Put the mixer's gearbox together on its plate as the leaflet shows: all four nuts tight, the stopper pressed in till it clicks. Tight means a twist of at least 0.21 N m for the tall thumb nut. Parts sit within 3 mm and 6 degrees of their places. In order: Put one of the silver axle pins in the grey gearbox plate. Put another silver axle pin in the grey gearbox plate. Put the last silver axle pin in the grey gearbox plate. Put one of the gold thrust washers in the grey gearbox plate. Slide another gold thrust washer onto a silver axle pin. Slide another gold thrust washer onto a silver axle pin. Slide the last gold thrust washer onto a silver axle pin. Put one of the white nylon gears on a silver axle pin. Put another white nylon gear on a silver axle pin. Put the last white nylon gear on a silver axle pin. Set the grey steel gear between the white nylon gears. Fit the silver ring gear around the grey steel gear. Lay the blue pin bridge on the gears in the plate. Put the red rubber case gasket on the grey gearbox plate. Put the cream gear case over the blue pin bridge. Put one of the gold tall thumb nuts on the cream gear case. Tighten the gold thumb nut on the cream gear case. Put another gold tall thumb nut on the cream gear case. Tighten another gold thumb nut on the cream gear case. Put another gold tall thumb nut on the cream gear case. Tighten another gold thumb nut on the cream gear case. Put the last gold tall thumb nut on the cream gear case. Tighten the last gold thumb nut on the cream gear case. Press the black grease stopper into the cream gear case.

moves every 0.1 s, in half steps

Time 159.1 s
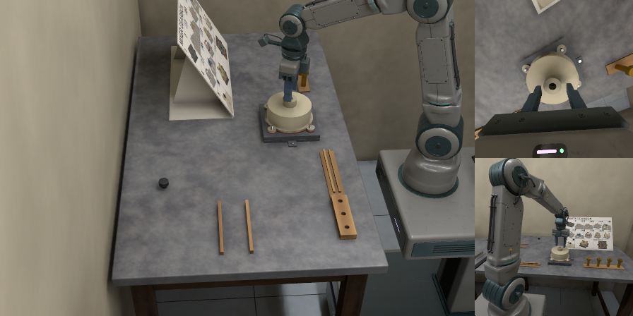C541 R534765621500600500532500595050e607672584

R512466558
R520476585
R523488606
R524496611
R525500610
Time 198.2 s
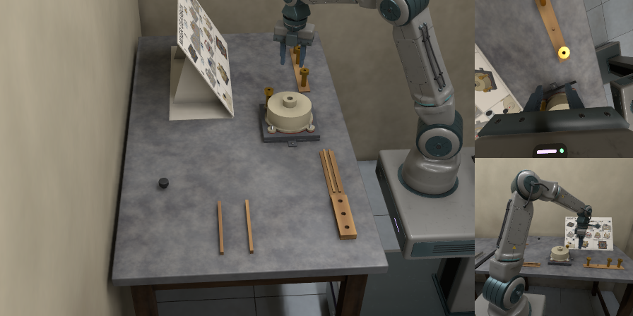C541 R537762654500600500597500474045e593678591

R553512562499406498500
R550520559499412498500
R543526552500424500500
R528528533502450499500
R513528515502476499500
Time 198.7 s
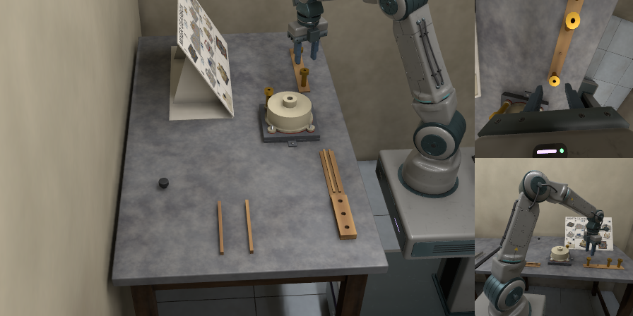C541 R549767667500600500591500541045e595679599

R502524503
R500516500
hold
R500502500
hold
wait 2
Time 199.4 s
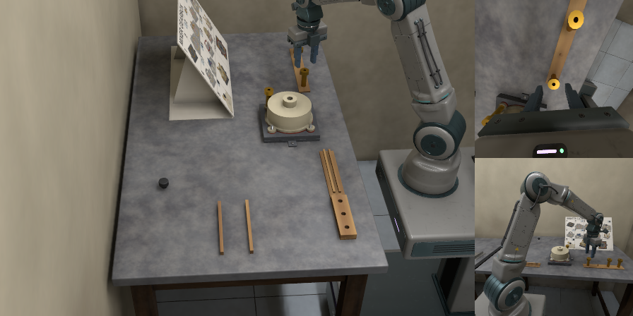C541 R549771668500600500590500543045e594679600

R500516500
R500532500
R500538500
R500530500
R502520499
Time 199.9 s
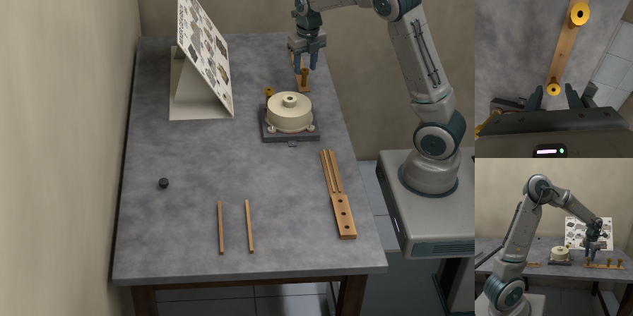C541 R549778668500600500590500543045e592681601

R500512500
hold
R500502500
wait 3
R500498500498500501460
R500500500498500501460
